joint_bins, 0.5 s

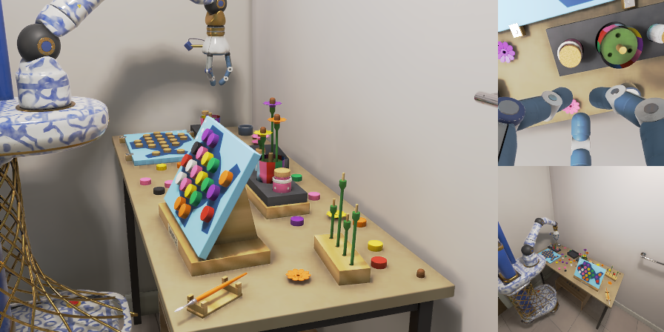R joints -23 46 -7 71 7 64 -31, 598 189 216, -1 1 -100, 69 72 0, 18, tips 0 -17 147, 15 9 146, -15 8 147. Torso joints 572. Base. Camera 136 -1714 535, 28 91 -30, 96 -29 -1

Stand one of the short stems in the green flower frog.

162 101 125 141 125 141 94 33 128 128 128 128 128 128 128 128 128 128 128 128 128
